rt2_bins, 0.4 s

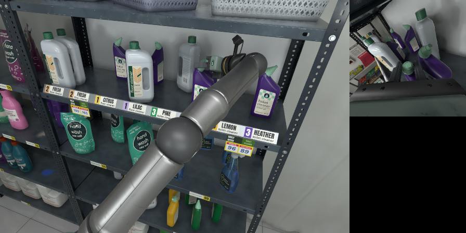R 646 -123 958, 48 83 -29, 75 -56 -36, 29. Base. Camera -143 -283 1240, 80 26 -54, 33 -94 3

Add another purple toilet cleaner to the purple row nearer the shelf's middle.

0 128 128 127 128 128 128 151 128 128 128
